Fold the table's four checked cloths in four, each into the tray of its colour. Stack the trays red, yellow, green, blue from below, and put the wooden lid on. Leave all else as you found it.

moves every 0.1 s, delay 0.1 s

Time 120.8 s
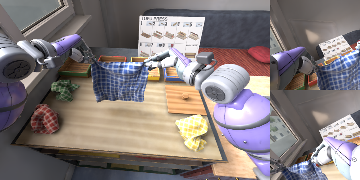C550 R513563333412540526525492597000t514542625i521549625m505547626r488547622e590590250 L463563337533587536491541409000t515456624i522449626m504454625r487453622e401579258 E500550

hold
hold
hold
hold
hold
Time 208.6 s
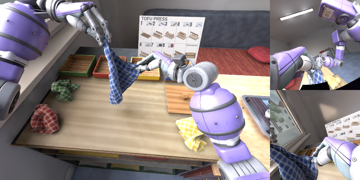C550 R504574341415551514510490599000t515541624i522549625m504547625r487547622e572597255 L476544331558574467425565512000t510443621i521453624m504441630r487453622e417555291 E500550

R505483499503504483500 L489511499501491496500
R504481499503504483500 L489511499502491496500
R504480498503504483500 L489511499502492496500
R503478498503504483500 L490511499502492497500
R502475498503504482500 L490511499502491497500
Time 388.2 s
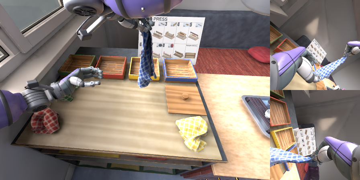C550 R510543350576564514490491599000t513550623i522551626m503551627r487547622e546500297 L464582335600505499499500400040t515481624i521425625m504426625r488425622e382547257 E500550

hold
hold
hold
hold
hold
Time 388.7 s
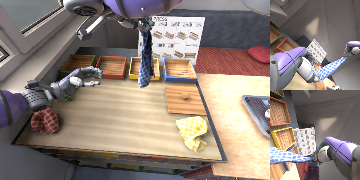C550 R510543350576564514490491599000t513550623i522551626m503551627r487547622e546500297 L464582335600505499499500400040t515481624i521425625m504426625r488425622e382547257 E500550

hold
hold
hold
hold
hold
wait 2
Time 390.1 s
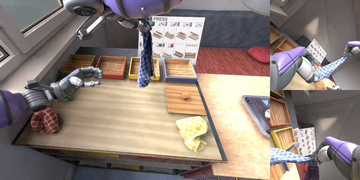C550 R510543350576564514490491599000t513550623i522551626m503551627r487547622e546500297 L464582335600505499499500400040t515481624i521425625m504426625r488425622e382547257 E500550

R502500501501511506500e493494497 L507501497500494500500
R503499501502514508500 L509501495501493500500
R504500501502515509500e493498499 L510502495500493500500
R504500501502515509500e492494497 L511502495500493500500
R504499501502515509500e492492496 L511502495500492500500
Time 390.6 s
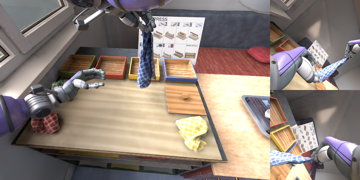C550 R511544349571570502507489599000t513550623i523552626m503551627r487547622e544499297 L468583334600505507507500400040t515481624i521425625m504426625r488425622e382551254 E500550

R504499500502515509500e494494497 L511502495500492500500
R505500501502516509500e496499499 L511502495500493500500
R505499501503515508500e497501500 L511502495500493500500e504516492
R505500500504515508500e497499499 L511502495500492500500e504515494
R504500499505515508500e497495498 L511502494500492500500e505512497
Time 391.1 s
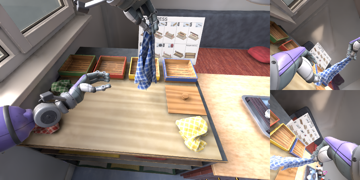C550 R513544349556582486538489592000t513550623i522551626m503551627r487547622e541497295 L474584332598505521521500402040t515481624i521425625m504426625r488425622e383558249 E500550

R504500500505515507500e498497499 L510501495500492500500e505509501
R504499500505515507500 L511502496500492501500
R505501500505516508500e501499499 L512503496500493501500
R505500499506515508500e501495498 L511502495500493500500
R505499499506515507500e500495498 L511502494500492500500
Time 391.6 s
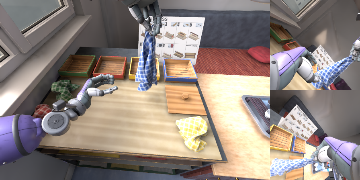C550 R514544349539590481563489577000t513550623i522551626m503551627r487547622e541496295 L479585330594506535535500406040t515481624i521425625m504426625r488425622e386564249 E500550

R505500499505515506500 L511503495500492500500
R505501500505517505500 L512502495500492500500
R505501500506517504500 L512503495500492500500
R504500499506516503500e498501500 L513502495500492500500
R504500498505516503500e498500499 L513502495500492500500
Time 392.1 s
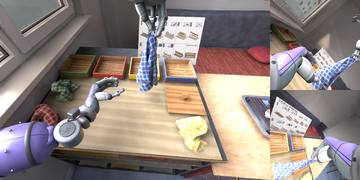C550 R516544348524595482583490555000t513550623i522551626m503551627r487547622e541496295 L485586327588506548548500412040t515481624i521425625m504426625r488425622e390570252 E500550

R504500499505517503500e497502500 L513502495500492500500
R504501499505517504500e498501500 L513502494500491500500
R504501499504517503500e494499499 L513502494500491500500
R504501499502517501500e488498497 L513502494500491500500
R504501499501518500500e482499497 L513502495500491500500
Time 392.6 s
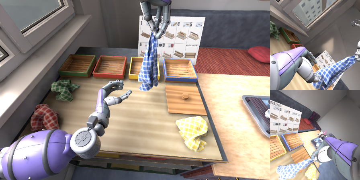C550 R518545348514598484595491530000t513550623i523552626m503551627r487547622e539496294 L491587325580506559560500420040t515481624i521425625m504426625r488425622e399580253 E500550

R504501499500518500500e481501496 L513503495500491500500
R505501499500517501500e480500496 L514503495500491500500
R504500499500516501500e480502496 L514502495500492500500
R504500499500514501500e483503497 L511501495500493500500
R502500499500511500500e488505497 L508501496500495500500
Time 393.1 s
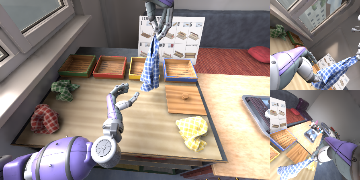C550 R520545347507598482600492496000t513550623i523552626m503551627r487547622e530496293 L498588323569506572573500431040t515481624i521425625m504426625r488425622e412591254 E500550

R501500500 L504501498
R500501500500502500500 L502501499500499500500
hold
hold
hold
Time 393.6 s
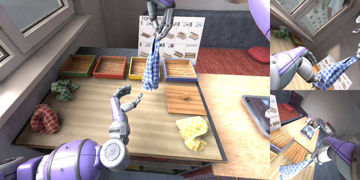C550 R520545347505598482599493486000t513550623i523552626m503551627r487547622e527497292 L500589321565506576576500435040t515481624i521425625m504426625r488425622e417594254 E500550

hold
hold
hold
hold
hold
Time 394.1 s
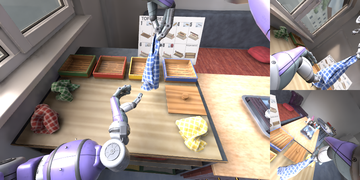C550 R520546347505598482599493486000t513550623i523552626m503551627r487547622e527497292 L500589322565506576576500435040t515481624i521425625m504426625r488425622e417594254 E500550

hold
hold
hold
hold
hold
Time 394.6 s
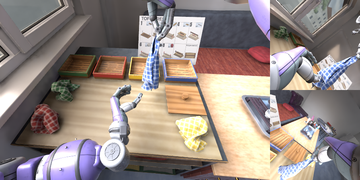C550 R520546347505598482599493486000t513550623i523552626m503551627r487547622e527497292 L500589322565506576576500435040t515481624i521425625m504426625r488425622e417594254 E500550

hold
hold
hold
hold
hold
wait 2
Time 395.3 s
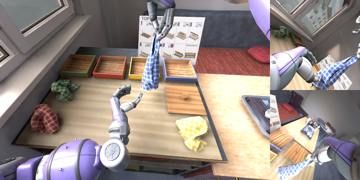C550 R520545347505598482599493486000t513550623i523552626m503551627r487547622e527497292 L500589322565506576576500435040t515481624i521425625m504426625r488425622e417594254 E500550

hold
hold
hold
L505500500500497500500
L510501500500492500500
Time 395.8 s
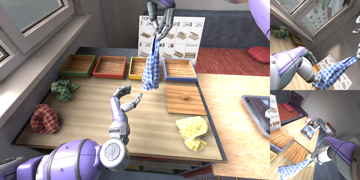C550 R520546347505598482599493486000t513550623i523552626m503551627r487547622e527497292 L500589322565506576576500435040t515481624i521425625m504426625r488425622e417594254 E500550

L517501500501487500500
L521501501501484500500
L522502501500483500500
L521502502500482500500e555509503
L519501503500483500500
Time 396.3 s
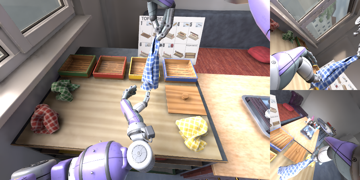C550 R520545347505598482599493486000t513550623i523552626m503551627r487547622e527497292 L507589322546505588589500454040t515481624i521425625m504426625r488425622e437601253 E500550

L518500504500483500500
L516501505500482500500
L514501505500482500500
L511501506500482500500e541489510
L508501506500484500500e534485517
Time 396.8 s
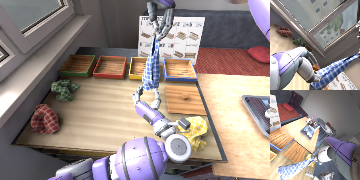C550 R520546347505598482599493486000t513550623i523552626m503551627r487547622e527497293 L515590325516505599599500484040t515481624i521425625m504426625r488425622e463601254 E500550

L505501507500488500500e523487516
R500500500 L502501508499493500500e513491512
L500501510e505494510
L500501512e501494510
L500501513e499493512
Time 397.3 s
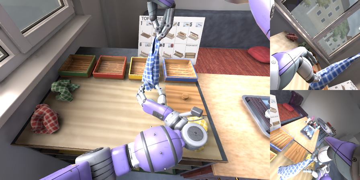C550 R520545347505598482599493486000t513550623i523552626m503551627r487547622e527497292 L517590329498505600600500502040t515481624i521425625m504426625r488425622e474596261 E500550

L499501514e499492514
L499501516e499491515
L499501517e500491514
L499500514e500492512
L500500510e500493509
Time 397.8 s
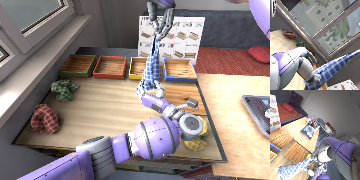C550 R520546347505598482599493486000t513550623i523552626m503551627r487547622e527497292 L516591336498505600600501502040t515481624i521425625m504426625r488425622e474592268 E500550

L500500505e500496505
hold
hold
hold
hold
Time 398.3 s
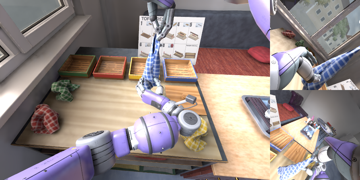C550 R520546347505598482599493486000t513550623i523552626m503551627r487547622e527497293 L516591339498505600600500502040t515481624i521425625m504426625r488425622e474590270 E500550

hold
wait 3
L500500502
L500500505
L500500508
L500500509500500499500e501494507
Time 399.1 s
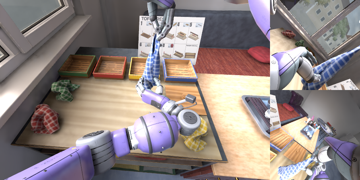C550 R520546347505598482599493486000t513550623i523552626m503551627r487547622e527497293 L516591340498505600600500502040t515481624i521425625m504426625r488425622e474590271 E500550

L500500509e501493509
L499500507e500494508
L499500505e500497505
L498500503
L495501502500500500500
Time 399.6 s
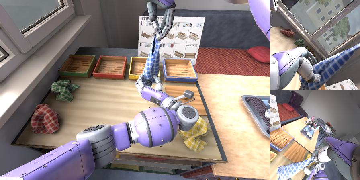C550 R520546347505598482599493486000t513550623i523552626m503551627r487547622e527497292 L516591344498505600600500502040t515481624i521425625m504426625r488425622e474587274 E500550

L492500501
L492500500
L494500500
L497500500
L499500500
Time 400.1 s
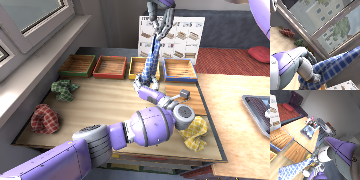C550 R520546347505598482599493486000t513550623i523552626m503551627r487547622e527497293 L513591344498505600600500502040t515481624i521425625m504426625r488425622e471588274 E500550

hold
hold
hold
hold
hold
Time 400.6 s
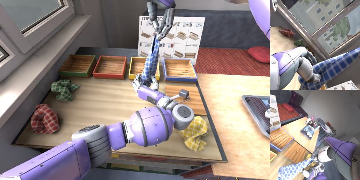C550 R520546347505598482599493486000t513550623i523552626m503551627r487547622e527497293 L513591344498505600600500502040t515481624i521425625m504426625r488425622e471588274 E500550

L501500500t500498500i500501500m500501500r500502500
L502500500t500495500i500504500m500504500r500505500
L503500499t500495500r500505500
L503500499t500495500i500504500m500504500r500505500
L502500499t500496500i500504500m500504500r500505500
L502500499t500496500i500504500m500504500r500505500
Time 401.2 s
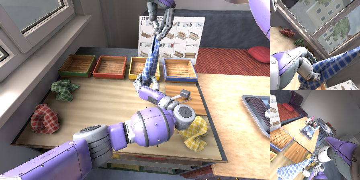C550 R520546347505598482599493486000t513550623i523552626m503551627r487547622e527497293 L514591344498505600600500502031t515476624i521429625m504429625r488430622e472588274 E500550

L502500499t500496500i500504500m500504500r500505500
L503500499t500495500i500504500m500504500r500505500
Lt500495500i500504500m500504500r500505500
L502500500t500495500i500504500m500504500r500505500
L502500500t500495500i500504500m500504500r500505500
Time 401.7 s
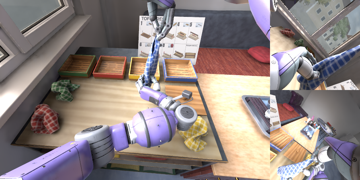C550 R520546347505598482599493486000t513550623i523552626m503551627r487547622e527497293 L515591344498505600600499502019t515470625i521435625m504435625r488438622e473588273 E500550

L503500499t500495500i500504500m500504500r500505500
Lt500495500i500504500m500504500r500505500
Lt500495500i500504500m500505500r500505500
Lt500495500i500504500m500505500r500506500
Lt500495500i500504500m500505500r500506500
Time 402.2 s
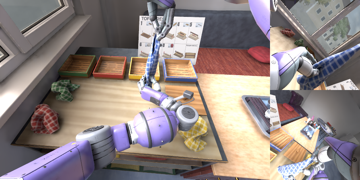C550 R520546347505598482599493486000t513550623i523552626m503551627r487547622e527497293 L516591343498505600600500502006t515463625i521441625m504442625r487446622e474587273 E500550

Lt500494500i500505500m500505500r500506500
Lt500493500i500505500m500505500
Li500506500m500506500
Lt500497498i500508499m500507499
Li500509498m500507499
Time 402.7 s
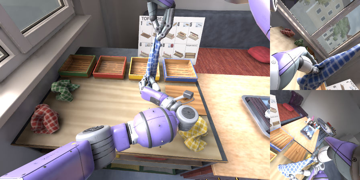C550 R520546347505598482599493486000t513550623i523552626m503551627r487547622e527497293 L516591343498505600600500502000t516460626i521444627m504447627r487453622e474587273 E500550

Lt500482495i499510497m500505497
Lt503464487i498517493m501508495
Lt505449475i497524488m501512492
R500500500501497500500 L497498499500502500500t506448471i496528485m501515491
R499500500501494500500 L492496497500506500500
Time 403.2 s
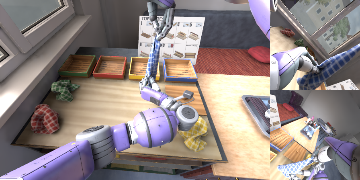C550 R520546347505598482599493486000t513550623i523552626m503551627r487547622e527497293 L516591343498505600600500502000t516461627i522446627m504448627r487453622e474587273 E500550

R499499500501490499500e509488495 L486495495500511500500
R498500499502486499500 L483494494500514500500
R498500499503484500500e518482495 L482493493500515500500e454510495
R498501498503483500500e520485496 L482492493500516500500e455511489
R498501498503483500500e521488497 L481492493501516500500e454510485
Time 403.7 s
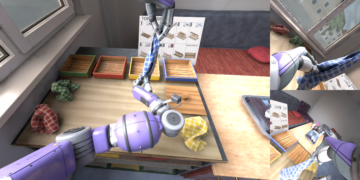C550 R520546347509599486600492505000t513550623i522551626m503551627r487547622e532490290 L510588341517506598599499483000t516459626i522445627m505447627r487452622e457591273 E500550

R498501498503484499500e520490497 L482492494501516500500e455504489
R498501498502484500500e520493499 L483493495501516500500
R498502498502483500500e521495499 L484494495501515501500
R498502498503483500500e522497500 L484494495500515501500
R498502497503483500500e523499501 L484494495500515500500
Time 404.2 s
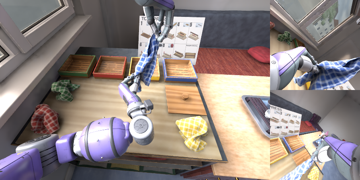C550 R519546346512599494593491535000t513550623i522550626m503551627r487547622e542485289 L502584338544505590590500456000t516459626i522445627m505447627r487452622e433592268 E500550

R498501497503484500500e523500501 L485494496500515499500
R498503497503484500500e523503502 L485495496500514500500
R497504496503483500500e523505502 L486495497500514500500
R497504496503483500500e523507502 L486495497500514500500
R497503495503483501500e523508502 L486495497500515500500
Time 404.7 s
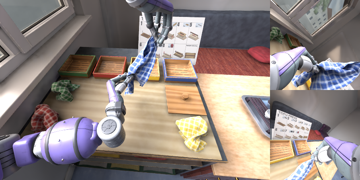C550 R518548345513599503579487560000t512550623i522550625m502551627r487547622e554486289 L495581335565505575575500434000t516459626i522445627m505447627r487452622e412584266 E500550

R496504495503484501500e521505500 L487495497500515500500
R496504495503484501500 L487495497500514500500
R496505495503484500500 L488497497500514500500
R497504496502486500500 L490498498500511500500
R498503497501490500500 L492498499500509500500
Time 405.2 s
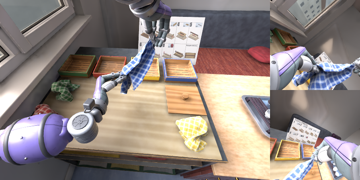C550 R516549343510599512558484580000t512550623i522549625m502551627r487547622e564488289 L489579333582505556556500417000t516459626i522445627m505447627r487452622e395571260 E500550

R499501498501494500500 L496498500i496530485
hold
hold
hold
hold
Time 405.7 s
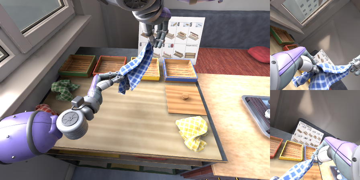C550 R515550342509598515550482585000t512550623i522549625m502551627r487547622e567488288 L487578332587505550550500413000t516459626i522445627m505447627r487452622e392567258 E500550

hold
hold
hold
R498497500498499498500 L500500501500503500500
R495493501497498496500 L500500503501507500500
R490488501495497493500 L500500506501511500500
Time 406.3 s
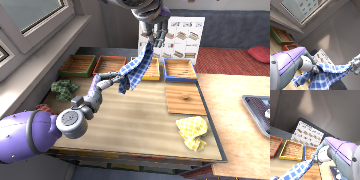C550 R515549342511599513549483585000t512551623i522549625m502551627r487547622e566488288 L487578332588505547547500412000t516459626i522445627m505447627r487452622e391567258 E500550

R488484501494497491500 L500500508500513500500
R487482501493497490500 L501500508500514500500
R487483501493496491500e480501504 L501500508500514500500
R489486501494496492500e484503504 L501500507500512500500
R493491501496498494500 L500501505500509500500
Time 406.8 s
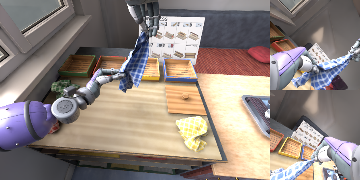C550 R509542342524597504543486589000t512551623i522549625m502551627r487547622e557486289 L488578335596505527527501404000t516459626i522445627m505447627r487452622e390564258 E500550

R496496500498499497500
hold
hold
R501500500
hold
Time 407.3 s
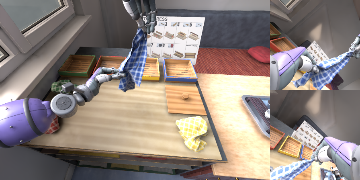C550 R508539342529596501540487591000t512551623i522549625m502551627r487547622e553487290 L488579336598505520520501402000t516459626i522445627m505447627r487452622e390565258 E500550

hold
Lt506452472i497530485
Lt503466483i498519491m500508494r500494500
Lt500497496i499498497m499491497r499484500
Lt500516498i500483498m499478500r499475499
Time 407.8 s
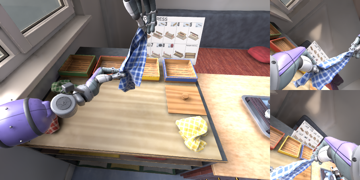C550 R508539342529596501540487591000t512551623i522549625m502551627r487547622e553486290 L488579336598505520520501402000t515458626i521444627m504446627r487450622e390565258 E500550

Lt500525499i500481499m500481499r500480500
Lt500526500i500482500m500485500r501488499
Lt499513500i500493500m500496499r501495500
Lt500503500i500499500
Lm500501500
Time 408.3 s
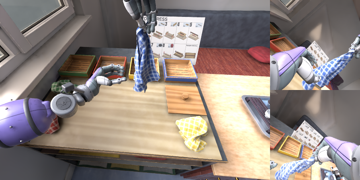C550 R508539342529596501540487591000t512551623i522549625m502551627r487547622e553486290 L488579336598505520520501402042t515482624i521424625m504425625r487427622e390565258 E500550

Li500501500
Lt500499500
hold
hold
hold
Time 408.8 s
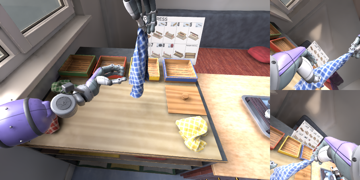C550 R508539342529596501540487591000t512551623i522549625m502551627r487547622e553486290 L488579336598505520520501402040t515481624i521425625m504425625r487426622e390565258 E500550

L497501499
L493501499
L489502498
L485503497
L484504497
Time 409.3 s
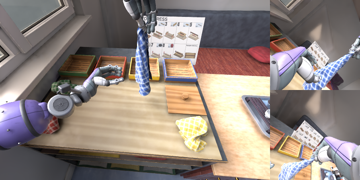C550 R508539342529596501540487591000t512551623i522549625m502551627r487547622e553486290 L485579335598505520520501402040t515481624i521425625m504426625r487425622e389565255 E500550

L485503497
L488502498
L490502498
hold
hold
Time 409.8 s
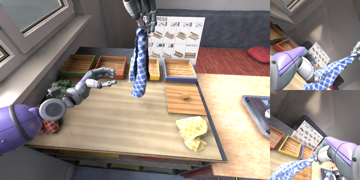C550 R508539342529596501540487591000t512551623i522549625m502551627r487547622e553486290 L478581334598505520520501402040t515481624i521425625m504426625r487425622e387566249 E500550

hold
hold
hold
hold
hold
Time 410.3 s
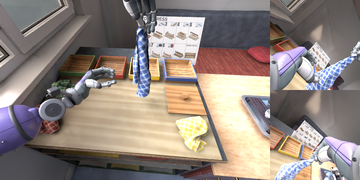C550 R508539342529596501540487591000t512551623i522549625m502551627r487547622e553486290 L479581334598505520520501402040t515481624i521425625m504426625r487425622e386566249 E500550

hold
hold
hold
hold
hold
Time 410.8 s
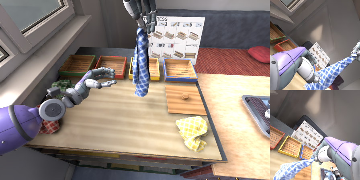C550 R508539342529596501540487591000t512551623i522549625m502551627r487547622e553486290 L479581334598505520520501402040t515481624i521425625m504426625r487425622e386566249 E500550

hold
hold
hold
hold
hold
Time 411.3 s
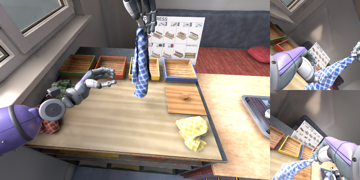C550 R508539342529596501540487591000t512551623i522549625m502551627r487547622e553486290 L479581334598505520520501402040t515481624i521425625m504426625r487425622e386566249 E500550

hold
hold
hold
hold
hold
